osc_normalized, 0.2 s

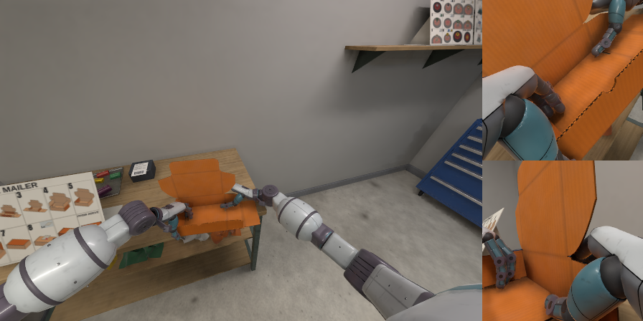R 695 -67 860, -2 82 -57, 75 39 54, 27, tips 33 41 151, 30 90 155, 6 86 155. L 608 123 862, -4 -9 -100, -87 49 -1, 83, tips 23 -6 154, 29 -108 155, 6 -112 153. Base. Head -15 37. Camera 142 -23 1535, 77 -21 -60, -26 -97 0

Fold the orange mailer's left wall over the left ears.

[0.000, -0.001, 0.009, -0.003, 0.005, -0.010, 0.36, 0.010, -0.011, -0.001, 0.000, 0.000, 0.000, 0.000, 0.010, -0.001, 0.000, 0.000, 0.000, 0.000, 0.000, 0.000, -0.48, 0.000, 0.017, -0.001, 0.000, -0.008, -0.001, 0.001, -0.014, 0.004, 0.000, 0.000, 0.000, 0.000, 0.000]
